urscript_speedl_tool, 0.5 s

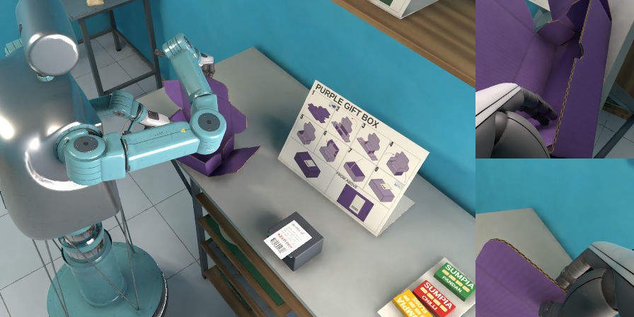R -121 1046 1279, 0 100 0, 62 0 78, 0, tips 15 39 123, 19 50 124, 6 51 125. L -278 1252 1233, -6 99 14, -96 -1 -28, 84, tips 15 2 124, 21 -95 126, 4 -99 125. Base. Camera 2091, -1 74 67, 100 1 0

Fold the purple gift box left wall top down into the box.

speedl(in_tool([0.000, 0.000, 0.000, 0.00, 0.00, 0.00]), a=5) # right
rq_move(254) # right
set_thumb([0.000, 0.000, 0.000]) # right
set_index([0.000, 0.000, 0.000]) # right
set_middle([0.000, 0.000, 0.000]) # right
speedl(in_tool([-0.016, -0.002, 0.006, 0.13, -0.04, 0.56]), a=5) # left
rq_move(69) # left
set_thumb([0.000, -0.018, 0.001]) # left
set_index([0.000, 0.016, 0.000]) # left
set_middle([0.000, -0.007, 0.000]) # left
set_base([0.000, 0.000, 0.000])
